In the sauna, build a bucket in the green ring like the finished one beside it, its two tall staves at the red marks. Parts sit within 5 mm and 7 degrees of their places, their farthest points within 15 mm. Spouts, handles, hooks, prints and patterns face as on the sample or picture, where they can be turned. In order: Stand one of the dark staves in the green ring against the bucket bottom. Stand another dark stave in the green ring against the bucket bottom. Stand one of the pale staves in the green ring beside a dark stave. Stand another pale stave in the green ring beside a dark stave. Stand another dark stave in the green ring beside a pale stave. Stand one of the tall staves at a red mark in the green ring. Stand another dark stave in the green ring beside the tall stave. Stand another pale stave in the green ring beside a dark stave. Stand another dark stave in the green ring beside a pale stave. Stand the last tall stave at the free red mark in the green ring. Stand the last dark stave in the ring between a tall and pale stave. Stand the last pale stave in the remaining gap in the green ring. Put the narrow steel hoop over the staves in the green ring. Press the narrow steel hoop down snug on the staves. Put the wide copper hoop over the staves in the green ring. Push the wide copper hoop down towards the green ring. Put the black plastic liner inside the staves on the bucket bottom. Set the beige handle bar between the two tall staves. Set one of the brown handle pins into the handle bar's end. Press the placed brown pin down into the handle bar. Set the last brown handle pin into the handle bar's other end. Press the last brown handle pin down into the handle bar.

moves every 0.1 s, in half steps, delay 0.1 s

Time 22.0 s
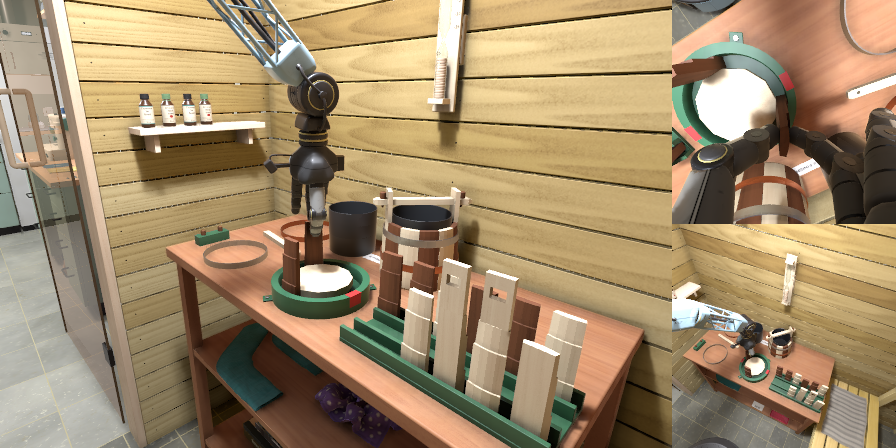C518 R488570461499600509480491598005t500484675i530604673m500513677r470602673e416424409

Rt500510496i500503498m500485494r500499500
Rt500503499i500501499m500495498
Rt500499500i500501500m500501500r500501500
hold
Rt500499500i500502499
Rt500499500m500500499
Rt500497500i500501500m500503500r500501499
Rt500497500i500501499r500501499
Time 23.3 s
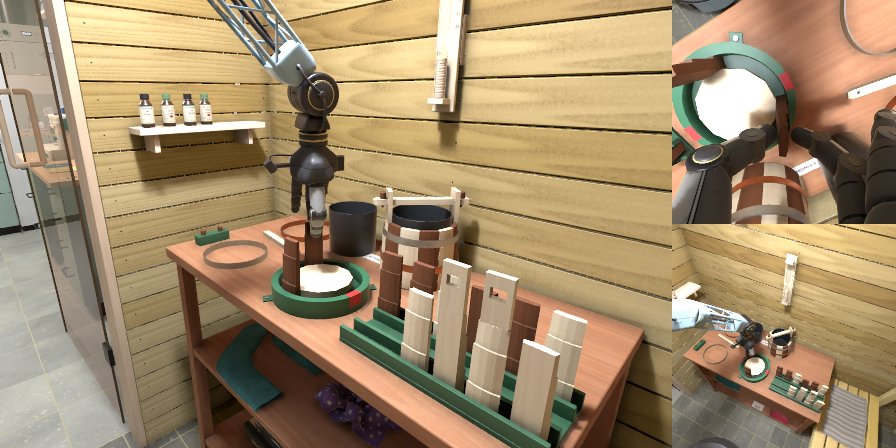C518 R488570461499600508480491598016t500479676i530612668m500519677r470614666e416424409

R506434489500504500500i500510491r500508493
R511426475500508502500i500508493m500501501r500508493
R525444447500518502500r500507494e486470472
R539472420500528500500
R547494407500534500500r500504496
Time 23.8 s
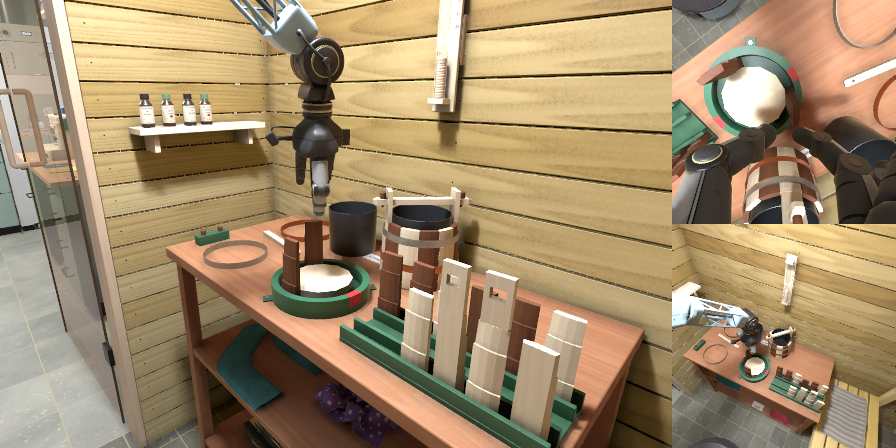C518 R492555454499600509489491599018t500479676i530624657m500520678r470622660e412417403

R549500404500534500500
R549502402498534500500
R549500402498534500500r500504496
R549502404500534500500
R549502404500534500500
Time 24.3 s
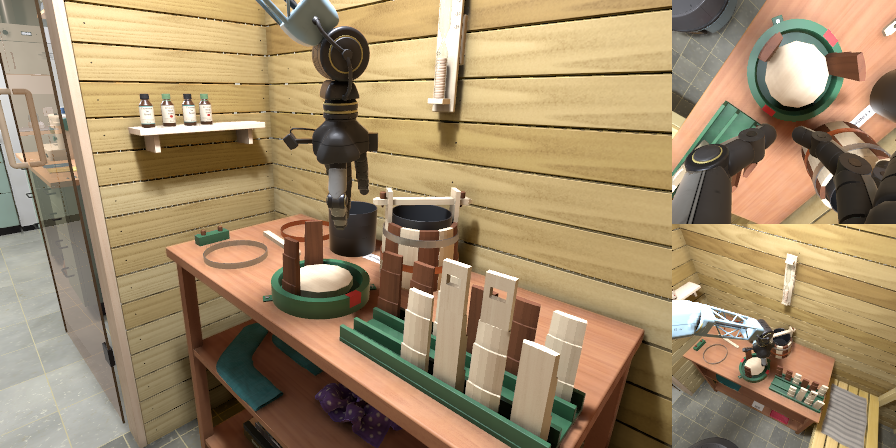C518 R504555429502600508519491598018t500479676i530624657m500520678r470621660e416414396

R547502403500534500500
R547502403498534500500
R547502403498534500500e524508485
R549502404500534500500e526510485
R549500404500534500500
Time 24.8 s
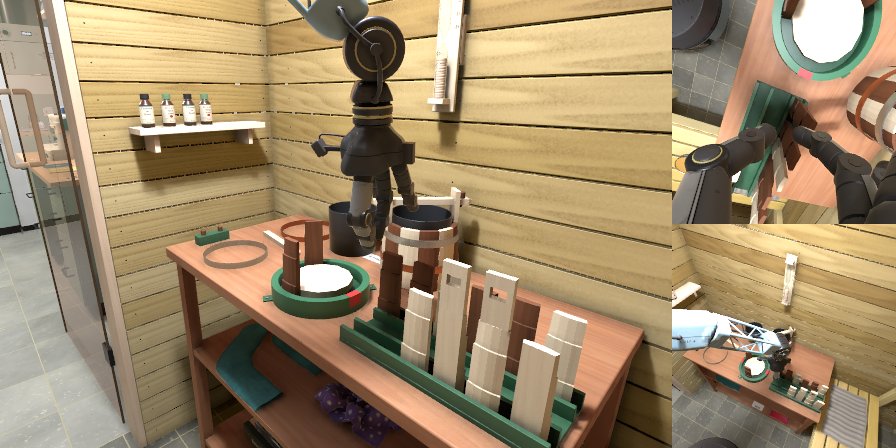C518 R517556404504600507548492587018t500479676i530624657m500520678r470622660e423415389

R547502403500534500500
R547506405500534500500
R542510413500532500500
R530520437498522500500
R517532466498512500500
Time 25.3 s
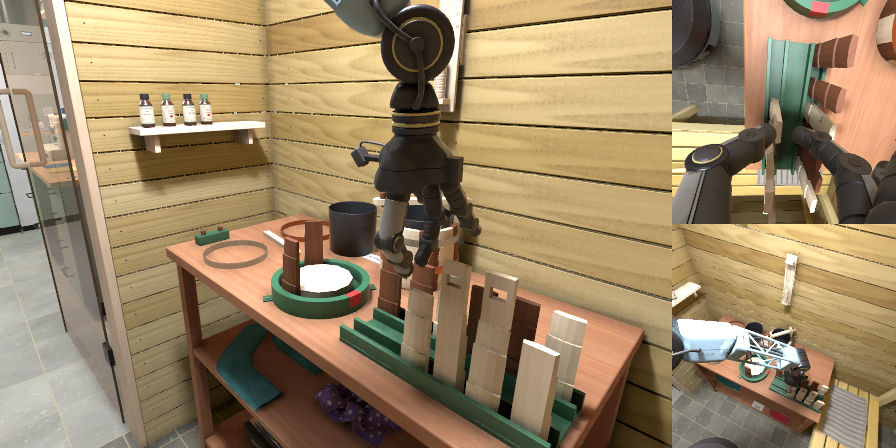C518 R529557381506600506572491569018t500479676i530624657m500520678r470622660e431418384

R505526491
hold
hold
hold
hold
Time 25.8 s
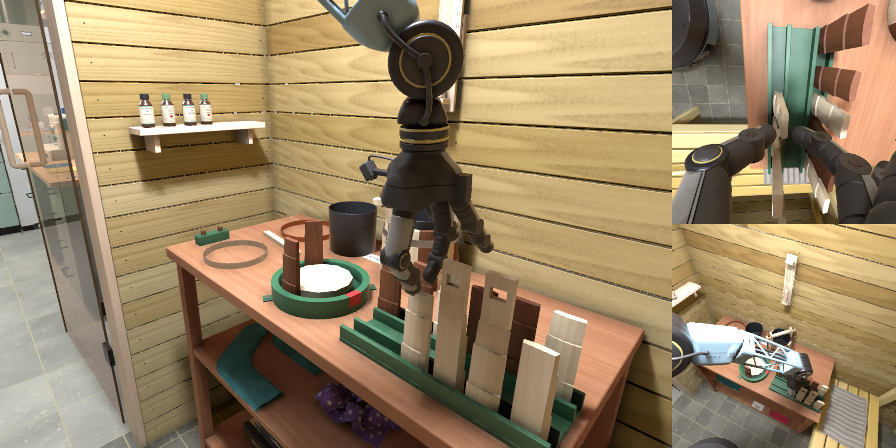C518 R530561378506600506574492567018t500479676i530624657m500520678r470622660e435421383

hold
R502518500
R504536501
R504548501
R502540500
R498524500
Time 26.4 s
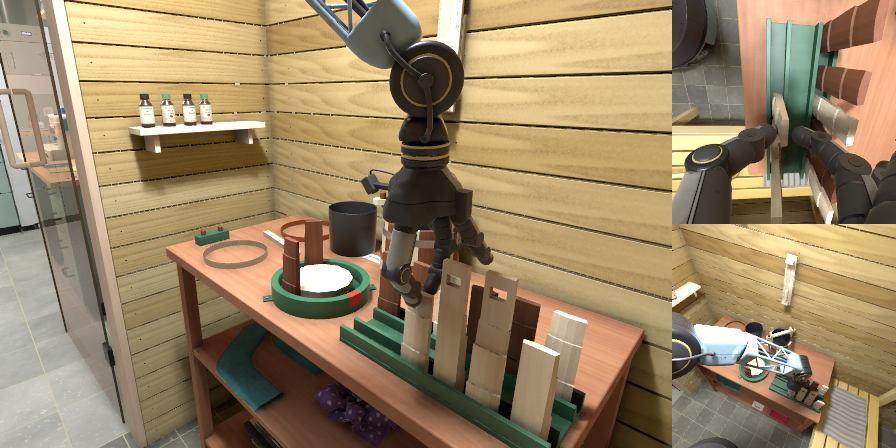C518 R531567378506600505574492567018t500479676i530624657m500520678r470622660e438424384

R498508500
hold
hold
Rt500501501m500498500r500503497
Rt500504501m500494500
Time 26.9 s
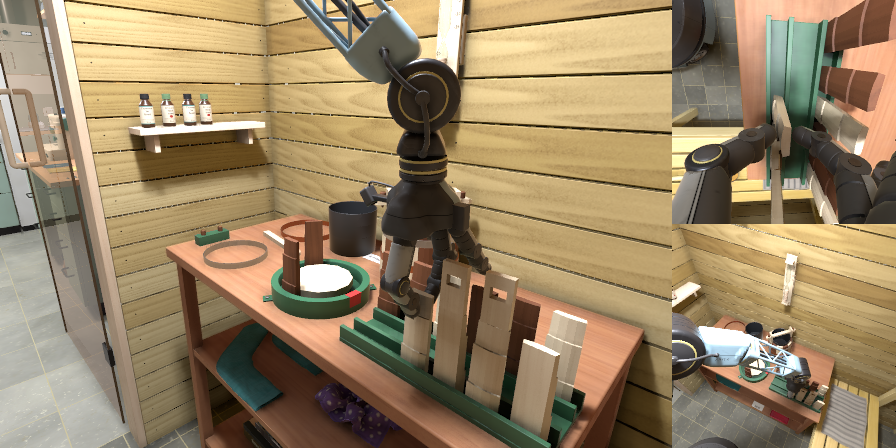C518 R530571378506600505574492567018t500479676i530624657m500520678r470622660e439426384

R500500500t500505500
Rt500506500m500494500
Rt500506500m500494500
Rt500503499m500495498
Rt500507496i500495504m500487493r500501499
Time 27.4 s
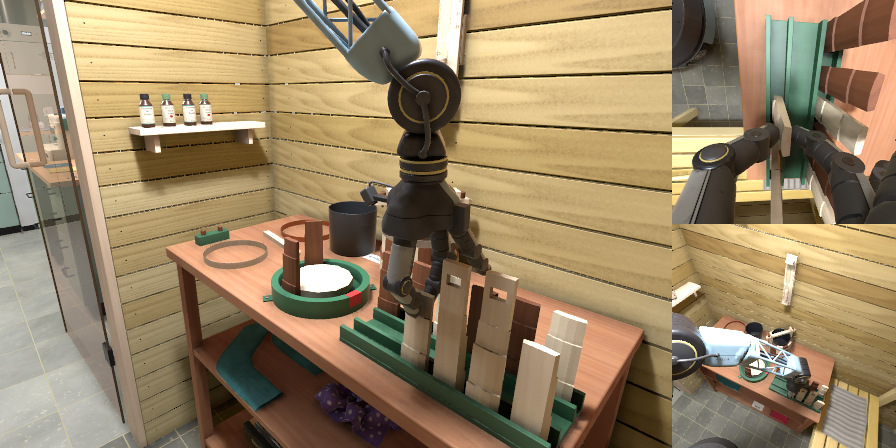C518 R530571378506600505574492567008t500484677i530624657m500515679r470621660e439426384

Rt500512494i500493506m500479489r500497503
R500496500t500514493i500492506m500478489r500493505
R500478500i500492506m500479490r500492506
R498458502500498498500i500492506r500492506
R486440512500494498500i500492505r500492505
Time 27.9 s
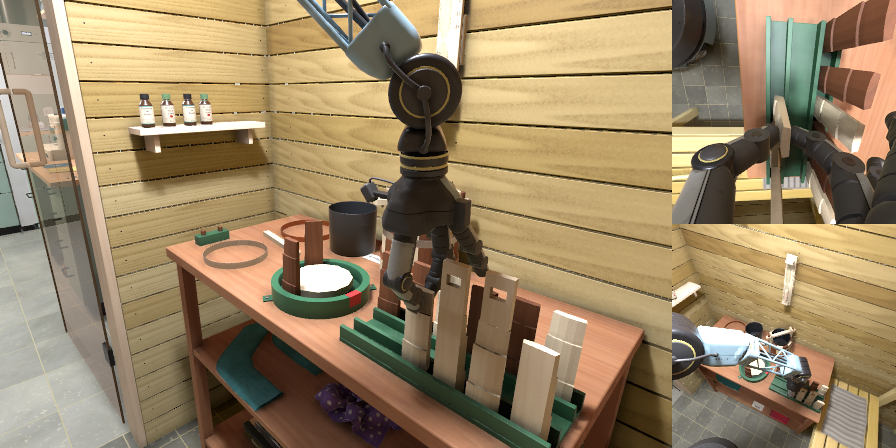C518 R530568378506600506574492567005t500484675i530614665m500513678r470613667e439425384

R468438528500490500500i500492505e453462508
R449454552500484502500i500492505r500497502
R435478568500478502500i500492505r500495503
R426496575500476500500i500492504r500494503
R423500577500476500500i500492504r500497502
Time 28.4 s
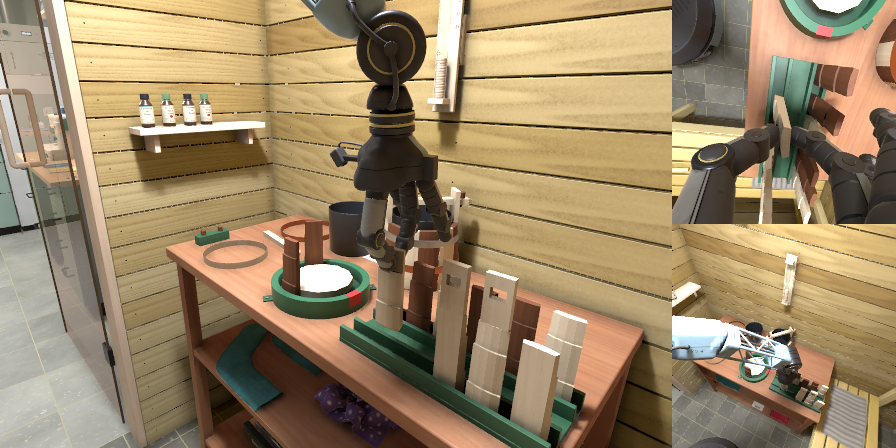C518 R519557389506600507564491577005t500484675i530602673m500513678r470604672e427416385

R423502579500474500500i500494503r500497501
R423504579500474502500
R423502579500474502500
R423502579500474502500r500497501
R423502577500476500500i500499500r500496502e457486519
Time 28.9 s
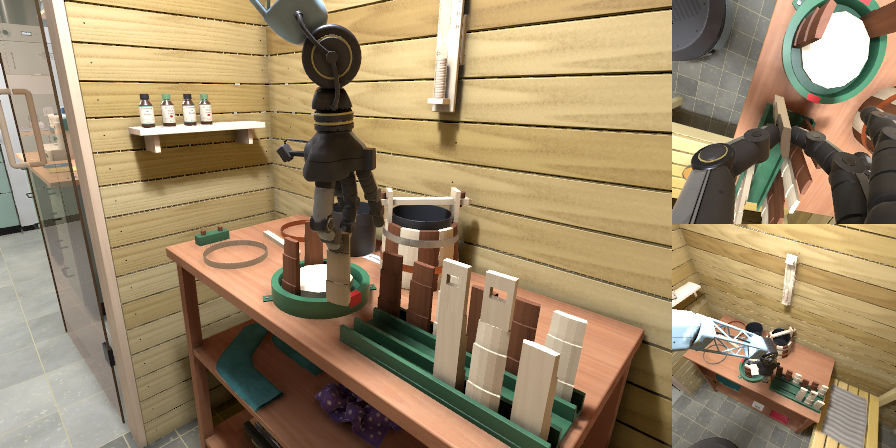C518 R499558409504600507545492589005t500484675i530595676m500513678r470599674e415410389

R430504571502476500500e461488519
R445512553502482502500e478496517
R468518532500490502500e494502511
R486516512500496500500e501504506
hold
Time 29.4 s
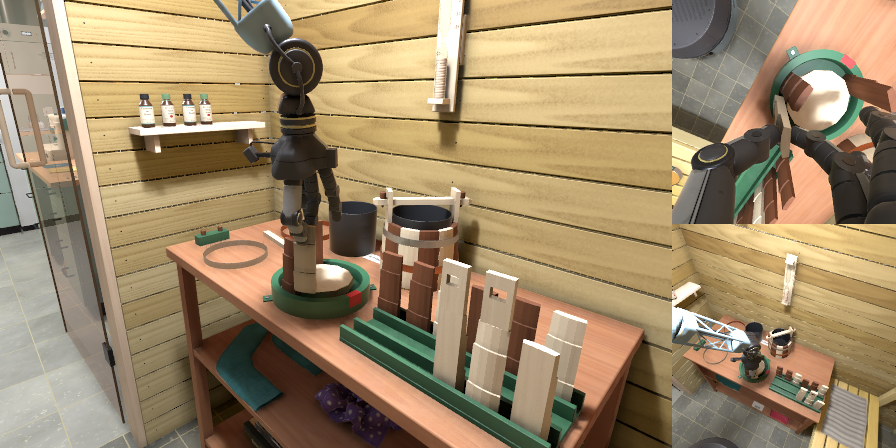C518 R485561423502600508530492595005t500484675i530594676m500513678r470596676e408408393

R500498500
hold
hold
hold
R500502500
R501504504498500502500
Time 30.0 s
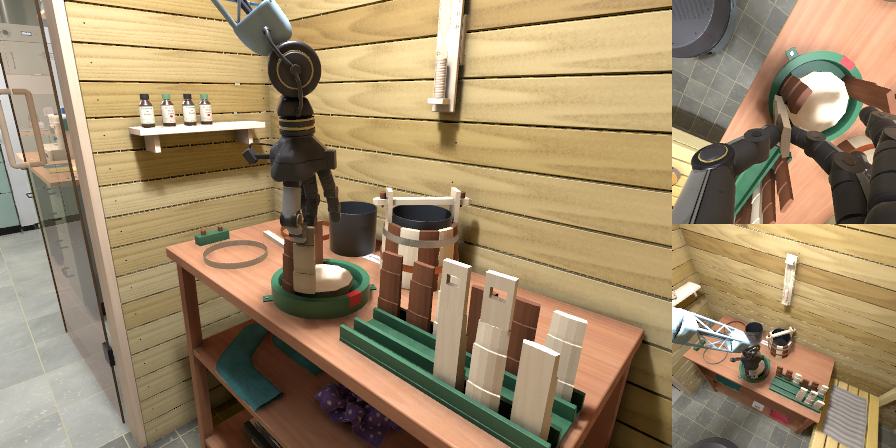C518 R485561423503600508530491595005t500484675i530594676m500513678r470595676e408408394

R503506508
R503506510498498502500
R503508508
R503508506
R501508504
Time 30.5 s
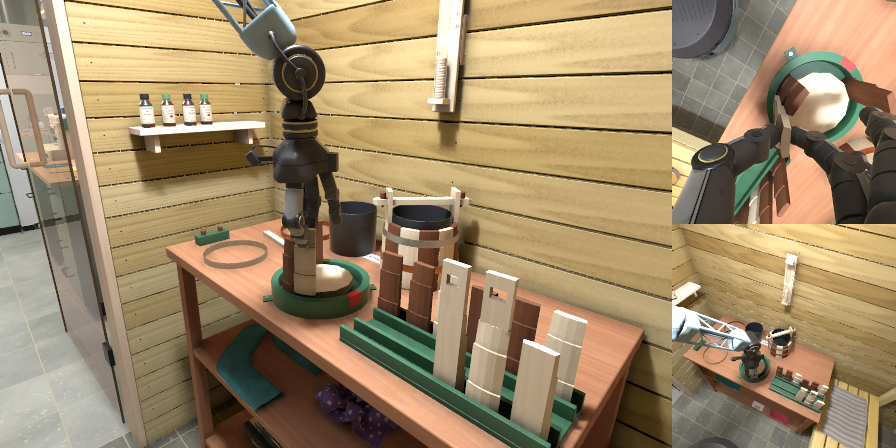C518 R486563425501600507530493595005t500484675i530594676m500513678r470595676e409410396

R500508502
R500510502
R500512502
R500512500
R500510500
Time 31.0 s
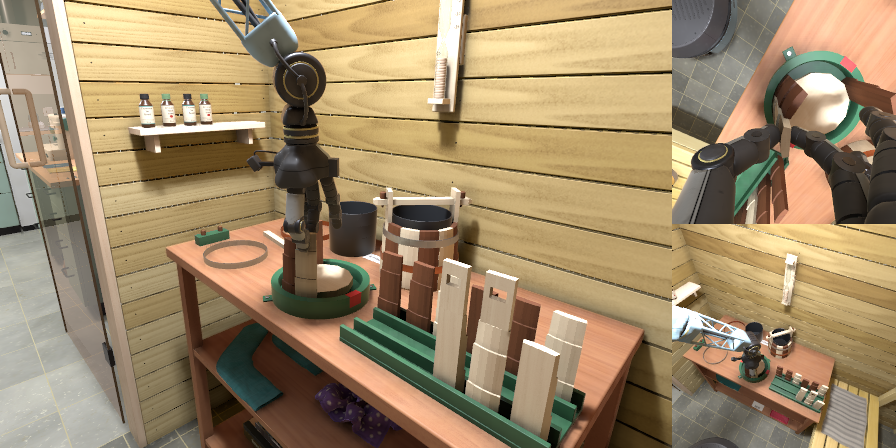C518 R486565426501600507529493595005t500484675i530594676m500513678r470595676e410411397

R500510500
R500510500
R500510500
R500510500
R500512500
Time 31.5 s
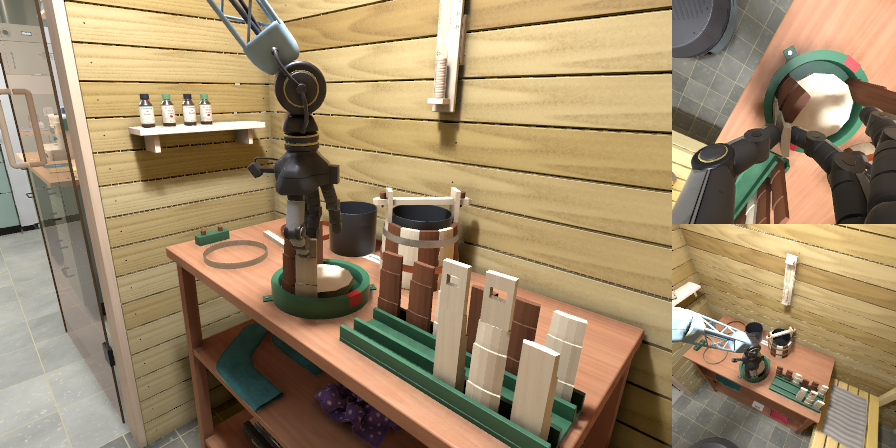C518 R486568426501600507530493595005t500484675i530594676m500513678r470595676e412412398

R498512500
R498508500
hold
hold
Rt500507498m500489496
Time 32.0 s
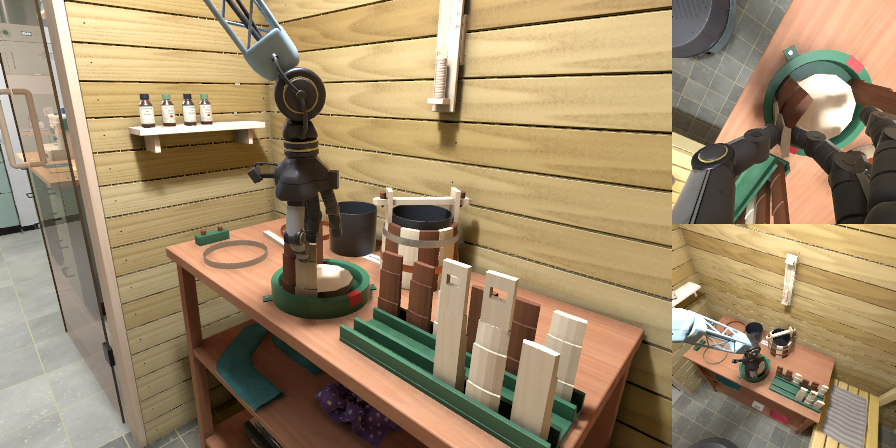C518 R486570426502600507529493595006t500484675i530594676m500513678r470595676e413413398

Rt500501500m500499500
R500502500t500499500m500501500
hold
Rt500499499m500500499
Rt500499500
Rt500496500m500503500
Rt500496500m500503500
hold
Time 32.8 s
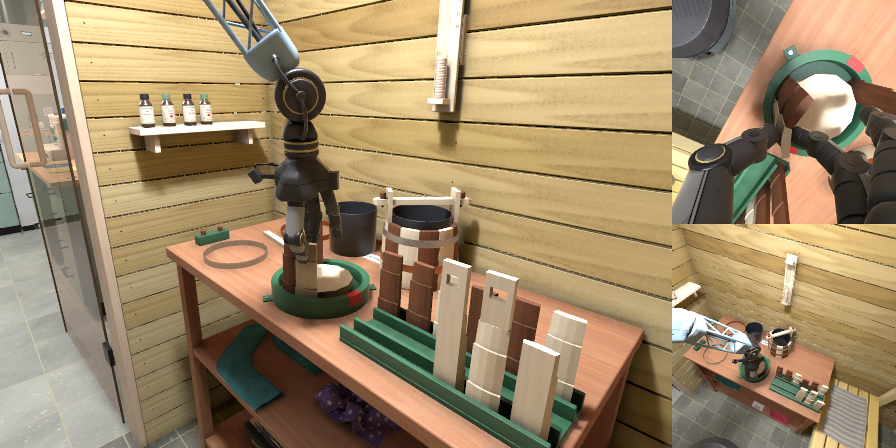C518 R486570426501600507529493595012t500481675i530594676m500517678r470595676e413414398

Ri500514493m500502500r500514492
R500486500i500517491r500517491
R500466500i500520488r500516490
R505440495500502500500i500518488r500514490
R514422486r500511491
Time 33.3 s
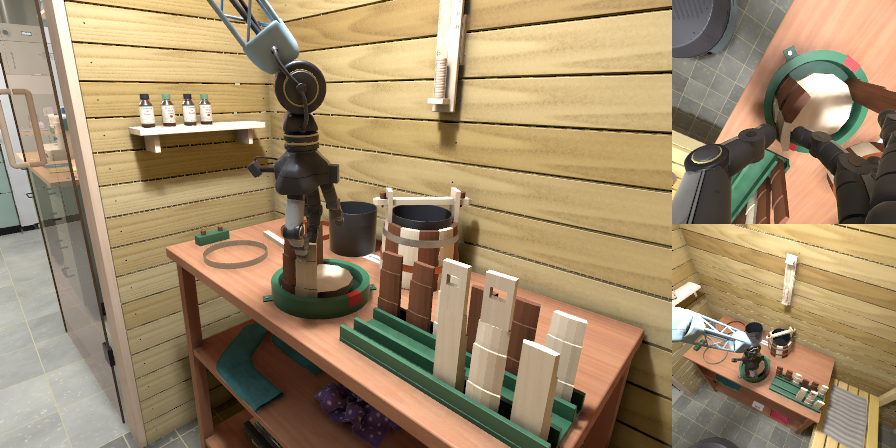C518 R486566426502600507530493595017t500479675i530613666m500519678r470613667e412412397

R531424464500506500500i500508493r500513489
R553446438500512500500r500509493
R567468420500516500500
R576476415500516500500i500502499
R574478415500516500500e533508478
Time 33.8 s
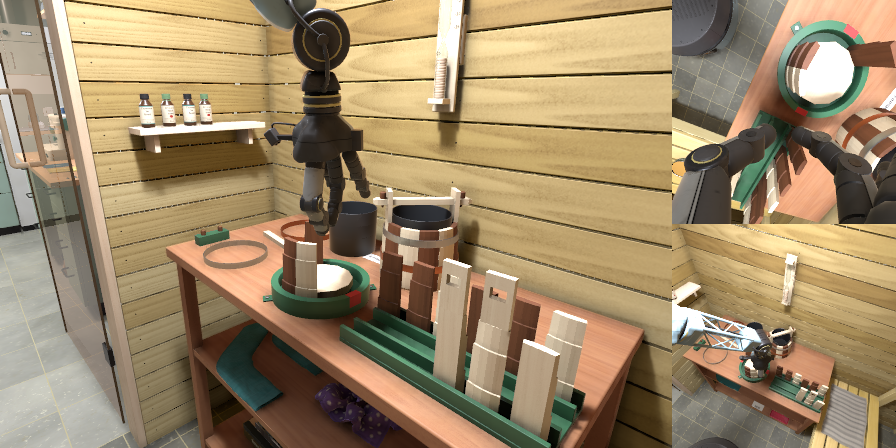C518 R498552413503600507538492592017t500479675i530624657m500519678r470623658e410406389

R574478415500516498500e533510480
R574480415500516498500
R574480415500516498500
R574480415500516500500
R572480415500516500500
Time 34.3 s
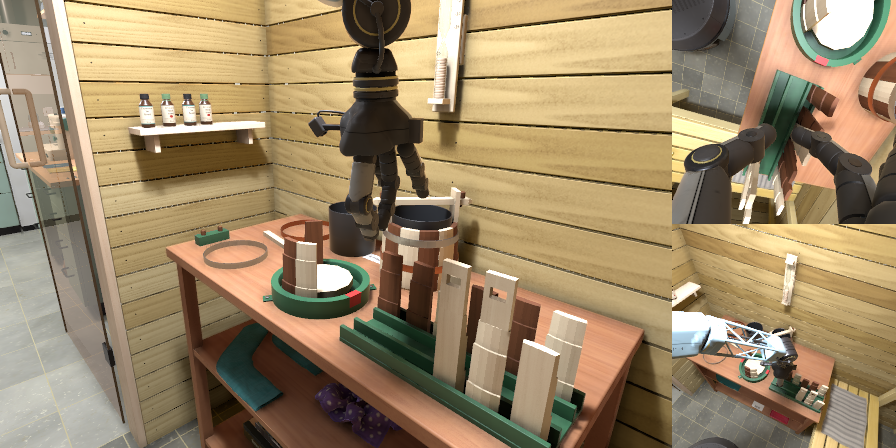C518 R517546391504600507551492586017t500479675i530625657m500519678r470624657e419409383

R574478415500516498500
R572478415500516498500
R574478415500516498500
R574480415500516498500
R574480415502516498500
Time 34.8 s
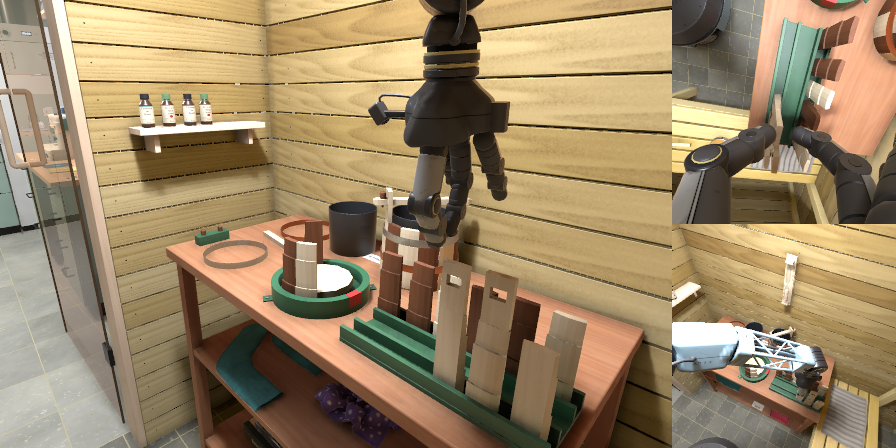C518 R536541369505600507562491578017t500479675i530625657m500519678r470624657e431414375

R574478417502516498500e548532472
R571488419500516498500
R567504424500514498500
R550530440500510498500
R527556465500506498500
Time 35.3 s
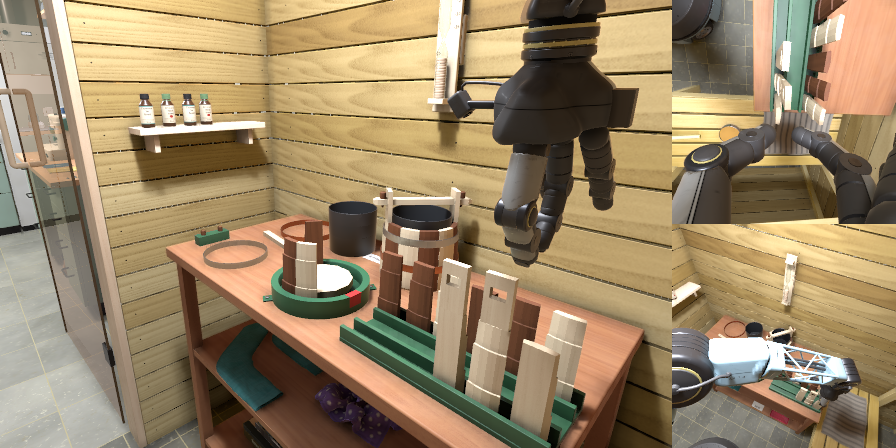C518 R554538348507600507572490568017t500479675i530625657m500519678r470624657e444423368

R509576491
R500582500
R500576498
R498564500
R500542502
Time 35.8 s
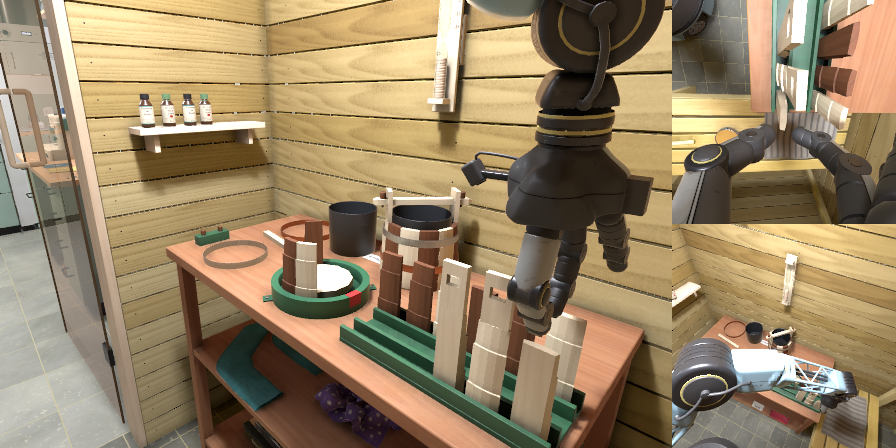C518 R557557345507599507573490567017t500479675i530625657m500519678r470624657e452432365

R498520502
hold
hold
hold
hold
R502518500
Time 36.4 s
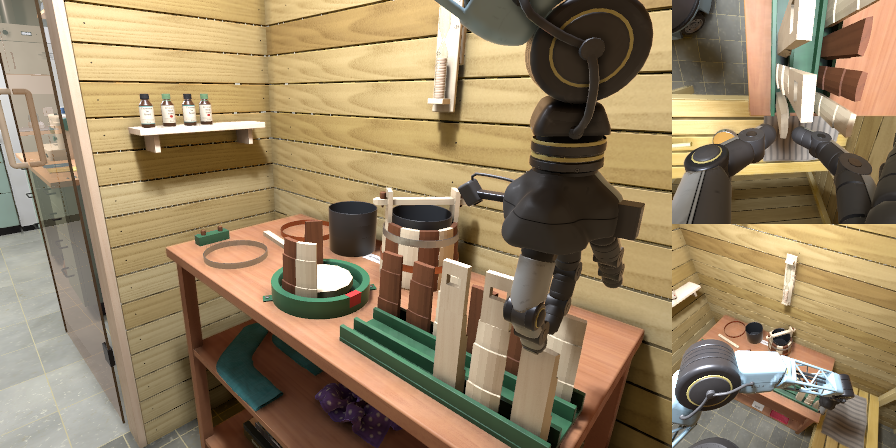C518 R556561346508599507573490567017t500479675i530625657m500519678r470624657e454434365

R506536503e515524508
R504548503
R502542502
R498524498
hold
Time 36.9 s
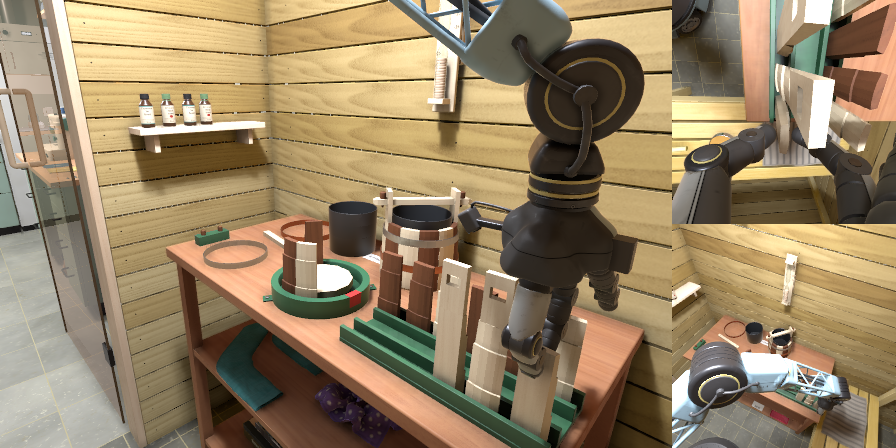C518 R557570346508599507573490567017t500479675i530625657m500519678r470624657e457439366

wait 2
R500500500t500501500m500499500
Rt500504500m500496500
hold
Rm500495500
Rt500504500m500495500
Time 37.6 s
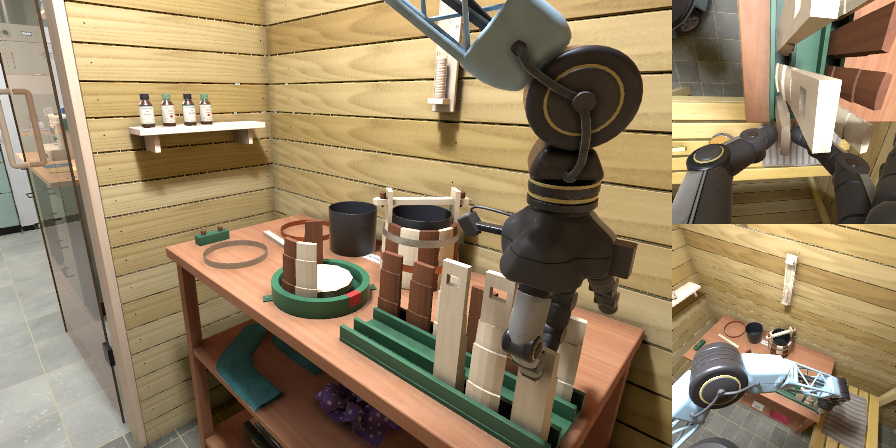C518 R557570346508599507573490567012t500481675i530625657m500517678r470624657e457439366

Rm500495500
Rt500501500m500497499
Rt500506498i500497503m500489495r500495504
Rt500511495i500493506m500481491r500493506
Rt500513494i500493506m500480490r500492506
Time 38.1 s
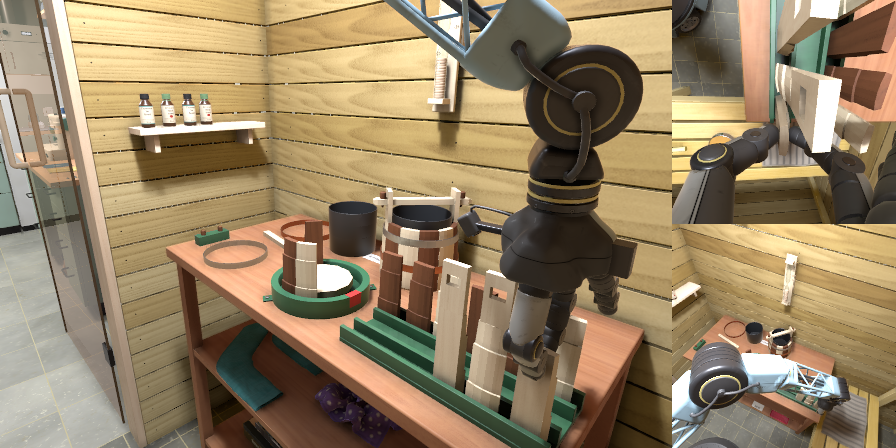C518 R557570346508599507573490567007t500483676i530623658m500513678r470622659e457439366

R500496500t500514494i500492506m500479490r500492506
R500476500i500492506r500492506
R500452500i500492506m500480491r500492505
R498424502i500492505r500492505
R500408500i500492505r500492505
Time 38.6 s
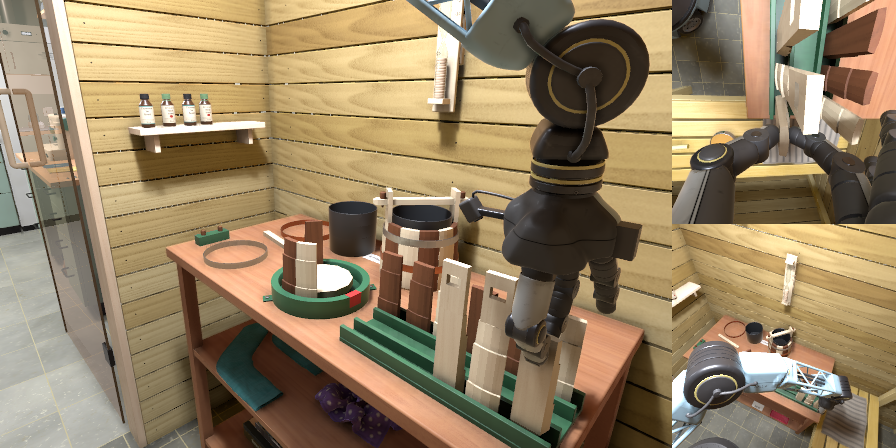C518 R557564346508599507573490567005t500484675i530611668m500512677r470609668e456437366

R500402500i500493504r500492505
R500402498i500493504r500492505
R500402500i500494503r500491504e471468502
R500404500
R498404502i500496502r500496502
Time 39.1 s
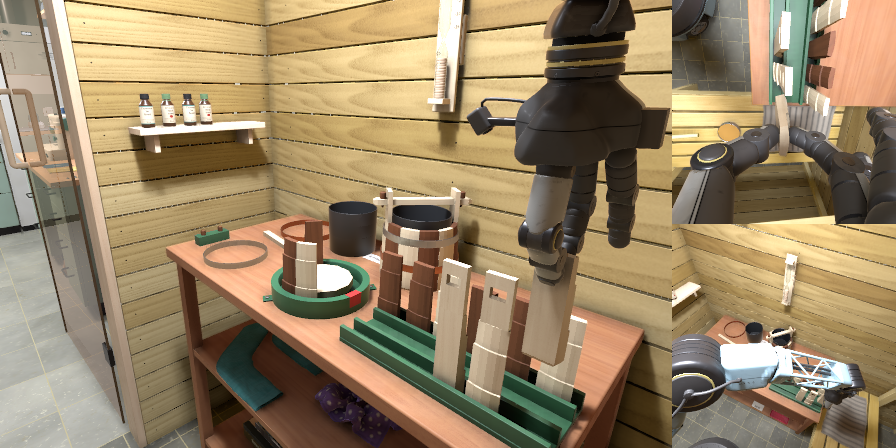C518 R557539346508599507573489567005t500484675i530600674m500512677r470597675e448427365

R497404506i500496502
R489408521500498502500
R480418542500496502500
R465448570500492500500
R454478589500488500500
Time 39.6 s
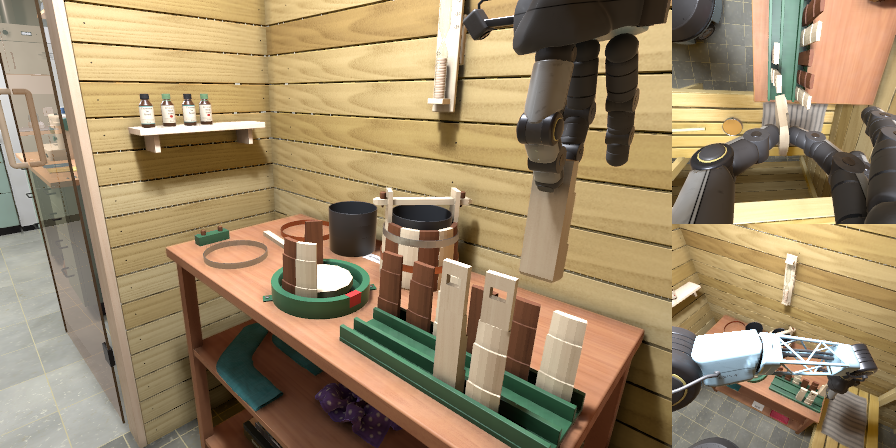C518 R554517352508599507572490569005t500484675i530596676m500512677r470595676e440419366

R448506600500486500500
R450520602500486502500
R448524600500488502500e462486543
R448524602500488500500
R448524602500486500500
